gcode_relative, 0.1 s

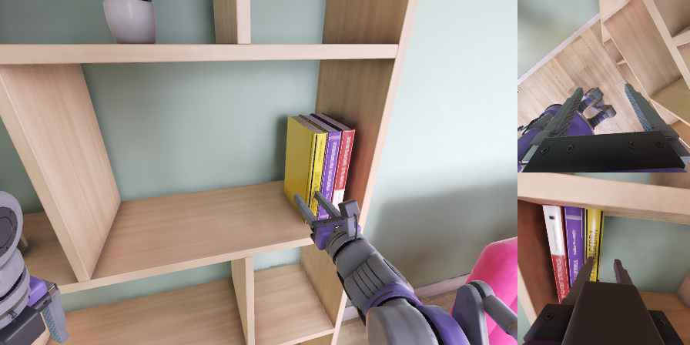R 533 -258 1008, 100 0 2, 0 100 0, 39. L 331 214 959, 11 18 -98, 87 -50 0, 80. Head -15 27. Camera 96 -24 1321, 86 -23 -46, -26 -97 0

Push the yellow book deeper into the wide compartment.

T1 G91 G1 X-5.4 Y0.2 Z0.0
